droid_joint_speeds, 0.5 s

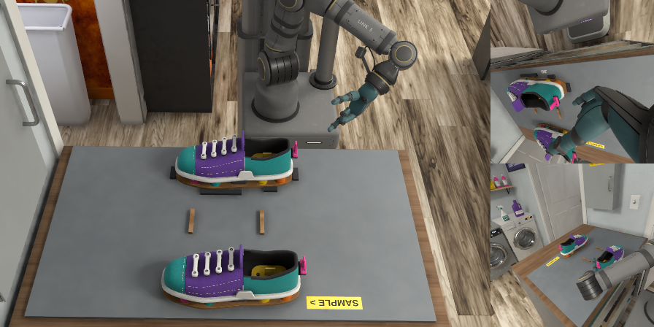R joints -19 2 35 108 -49 94 -62, 357 117 1044, 55 -83 0, 1 1 -100, 52, tips 13 -5 105, 13 84 105, 5 36 62. Torso joints 438. Base. Camera 1362 -111 1997, -67 1 -75, 1 100 1

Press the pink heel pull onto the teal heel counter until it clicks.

[0.00, 0.00, 0.00, -0.02, 0.00, 0.01, -0.02, 0.35, 0.000, 0.000, 0.000, 0.000, 0.000, 0.000, 0.000, 0.000, 0.000, 0.000, 0.000, 0.000, 0.000]
